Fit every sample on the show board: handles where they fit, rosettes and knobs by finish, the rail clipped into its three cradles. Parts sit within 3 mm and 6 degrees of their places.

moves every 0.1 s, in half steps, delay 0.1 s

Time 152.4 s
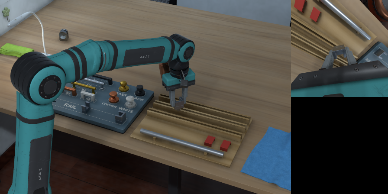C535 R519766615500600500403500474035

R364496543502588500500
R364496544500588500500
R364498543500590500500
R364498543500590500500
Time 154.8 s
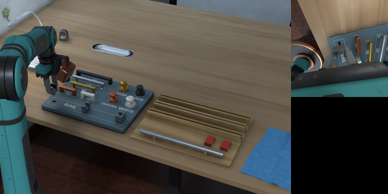C535 R401777654500600500544500590035

R501516497
R501506497
hold
hold
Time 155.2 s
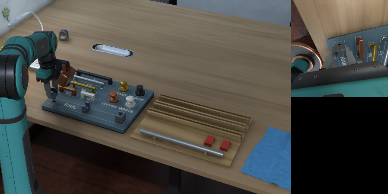C535 R401780654500600500544500590035

hold
hold
R502498499
R504498498
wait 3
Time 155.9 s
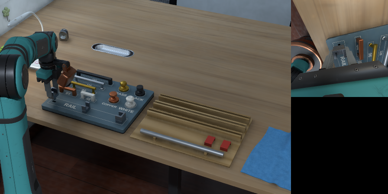C535 R401780654500600500544500590035

R501504497
R501512497
R501516497
R499516498
R499516498
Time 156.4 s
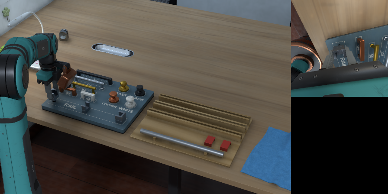C535 R401783654500600500544500590035

R499518498
R501526497
R501534497
hold
R501534497
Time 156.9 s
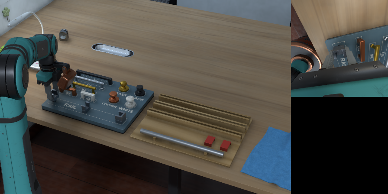C535 R401783654501600501544499590035

hold
hold
R501524497
R501516497
R501506497
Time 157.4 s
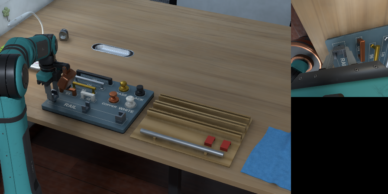C535 R401783654501600500544500590035

R501500497
R499496498
R499494498
R499496498
R501498497
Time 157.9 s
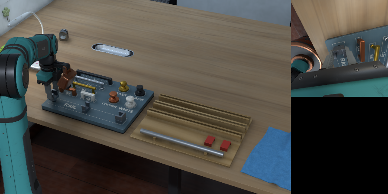C535 R401783654500600500544500590035

R501500497
R501502497
hold
R499504498
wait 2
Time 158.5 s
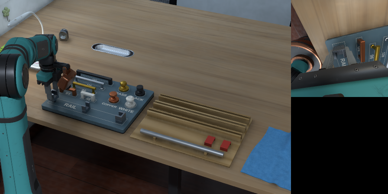C535 R401783654500600500544500590035

hold
hold
R501502497
R502510499
R502516499
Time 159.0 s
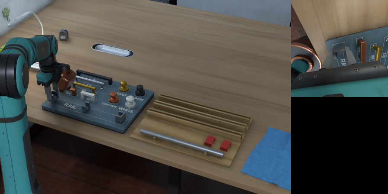C535 R401784654500600500544500590035

R502518499
R501512497
hold
hold
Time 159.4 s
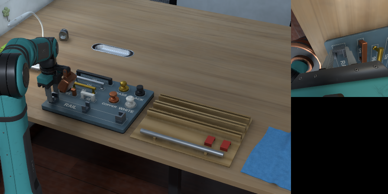C535 R401786654500600500544500590035

R501508497500500500512
hold
hold
hold
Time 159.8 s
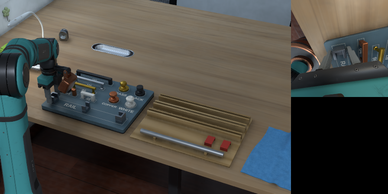C535 R401788654500600500544500590047

R501492497
R501474497
R501450497
R505414496
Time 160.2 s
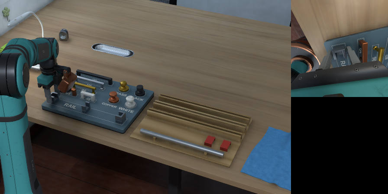C535 R401785654500600500544500590047

R514390491500500500492
R543396475
R575420457
R603452441
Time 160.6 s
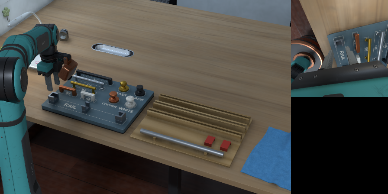C535 R409767650500600500544500590039

R617476434
R622490432
R624498431
R626498430
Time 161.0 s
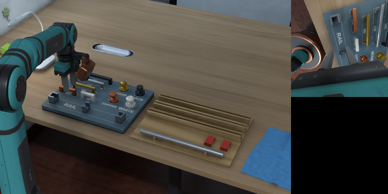C535 R426766640499600500544500590039

R626498430
R625498428
R623498429
R624500431
